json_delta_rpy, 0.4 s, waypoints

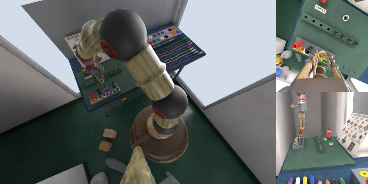R 543 210 1034, 1 -1 -100, 49 -87 1, 30. Camera 30 165 1736, 36 -20 -91, -48 -88 0

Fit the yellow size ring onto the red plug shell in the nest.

{"arm": {"position": {"x": -33.2, "y": 126.0, "z": -8.5}, "rotation": {"roll": 0.7, "pitch": 0.2, "yaw": 5.8}, "grip": 0.16}}
